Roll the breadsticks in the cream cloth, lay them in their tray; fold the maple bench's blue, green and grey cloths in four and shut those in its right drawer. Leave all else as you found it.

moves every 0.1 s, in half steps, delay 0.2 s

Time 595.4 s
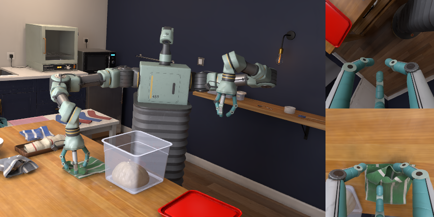C514 R419659583509600498474504596069t500457647i537522647m463521647e383582645 L578594617496600493445504583030t500523646i520488647m480489647e635555660

R505498476494500504500
R505498476493500506500
R505498476
R501496477494500504500
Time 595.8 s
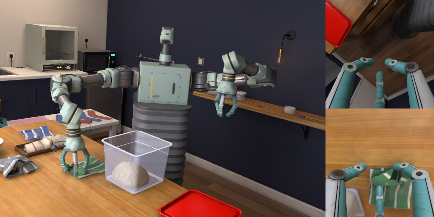C514 R420660578507600495474507596069t500457647i537522647m463521647e385582643 L578594617496600492445504583030t500523646i520488647m480489647e635555660

R498496478
R498496478497500503500
R498496478497500503500
R496496477496502505500
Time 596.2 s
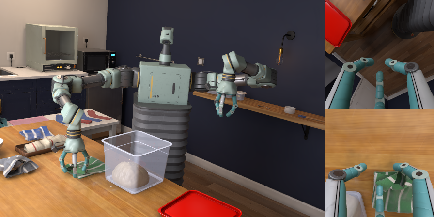C514 R420659574506600493474509596069t500457647i537522647m463521647e387583641 L578594617496600492445504583030t500523646i520488647m480489647e635555660

R496496477
R496496477496500505500
R494496478497500503500
R490494481497500503500
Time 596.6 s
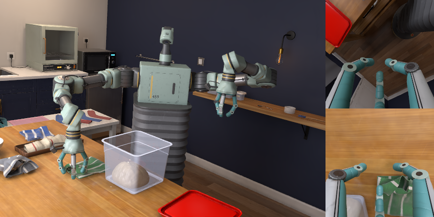C514 R419659570503600491474510596069t500457647i537522647m463521647e389583638 L578594617496600492445504583030t500523646i520488647m480489647e635555660

R488494482497500503500
R485494483
R485496483497500503500
R485496483
